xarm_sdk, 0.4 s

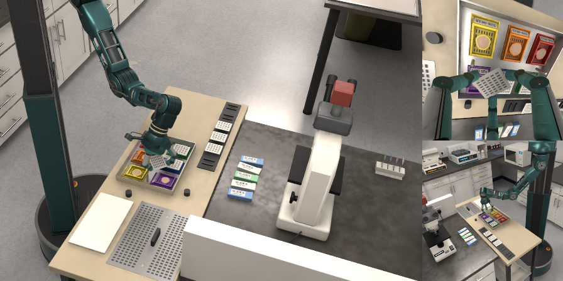R 272 -425 971, 7 19 -98, 74 65 18, 56, tips 0 -36 152, 31 18 152, -32 19 152. Base. Camera 94 -1601 2136, 22 71 -66, 97 -23 8
arm.set_servo_cartesian([272.1, -424.7, 970.8, 169.6, -5.7, 132.1])
arm.set_gripper_position(321)
arm.move_thumb(0.0, -36.0, 152.1)
arm.move_index(30.8, 17.8, 152.4)
arm.move_middle(-32.1, 18.5, 152.3)
base.move(0.0, 0.0, 0.0)

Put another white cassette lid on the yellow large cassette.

arm.set_servo_cartesian([227.7, -412.5, 968.5, 173.4, -1.6, 161.1])
arm.set_gripper_position(235)
arm.move_thumb(0.0, -32.9, 151.4)
arm.move_index(29.8, 16.3, 151.9)
arm.move_middle(-29.1, 15.5, 151.5)
